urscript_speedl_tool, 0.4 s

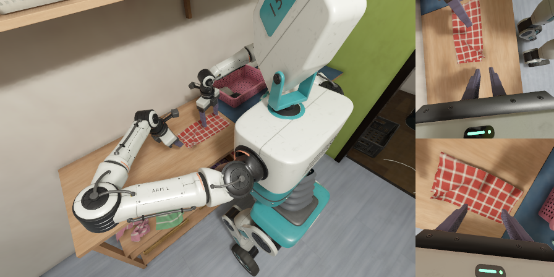R -48 686 746, -1 100 9, 61 -6 79, 93. L -194 635 548, 18 91 38, 62 19 -76, 24. Base. Camera 773, -7 75 66, 100 9 0

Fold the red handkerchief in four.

speedl(in_tool([0.062, -0.058, 0.003, 0.11, -0.13, 0.57]), a=5) # right
rq_move(51) # right
speedl(in_tool([-0.023, 0.000, -0.017, -0.10, 0.13, -0.05]), a=5) # left
rq_move(206) # left
set_base([0.000, 0.000, 0.000])
